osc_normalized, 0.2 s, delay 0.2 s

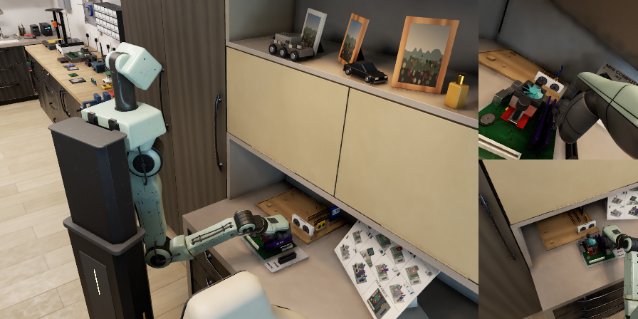R 483 -303 74, 33 -7 -94, 84 -44 32, 0, tips 27 53 97, 23 58 149, 8 52 89, -14 49 80. Base. Camera -702 -895 1148, 73 49 -47, 56 -83 1

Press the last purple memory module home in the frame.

[0.000, 0.000, -0.020, 0.000, 0.000, 0.000, 1.00, 0.000, 0.000, 0.000, 0.000, 0.000, 0.000, 0.000, 0.000, 0.000, 0.000, 0.000, 0.000, 0.000, 0.000, 0.000]
